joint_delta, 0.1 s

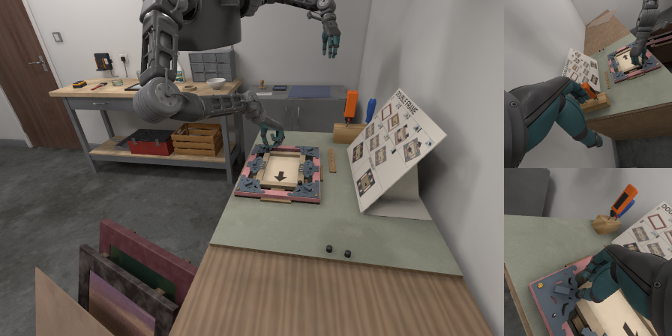R joints 23 45 -84 120 3 -50 45, 283 -39 905, -1 0 -100, 70 72 0, 21, tips 14 28 124, 23 64 126, 6 64 125, -10 40 66. L joints 61 106 -72 123 120 -50 -51, 377 399 1195, 1 0 -100, -57 82 -1, 80, tips 14 0 125, 23 -94 126, 6 -94 125, -10 -40 66. Torso joints 551. Base. Camera 691 -943 1392, -42 75 -52, 88 47 -5

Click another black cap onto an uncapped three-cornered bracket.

R490495498480480514506497t501503500i500500500m500500500r500500499 L501502501501501498499501t500499500i500500500m500500500r500500499 T499 B500500500
